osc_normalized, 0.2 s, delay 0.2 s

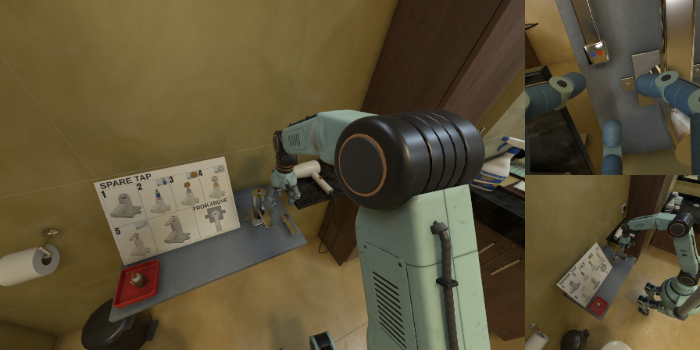R 498 -13 129, 0 1 -100, 59 80 1, 46, tips 0 -33 146, 26 15 146, -26 15 146. Camera 61 186 633, 75 -21 -62, -27 -96 0

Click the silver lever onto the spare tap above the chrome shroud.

[-0.008, -0.015, -0.135, 0.006, 0.001, 0.072, 0.24, 0.000, 0.000, 0.000, 0.000, 0.000, 0.000, 0.000, 0.000, 0.000]
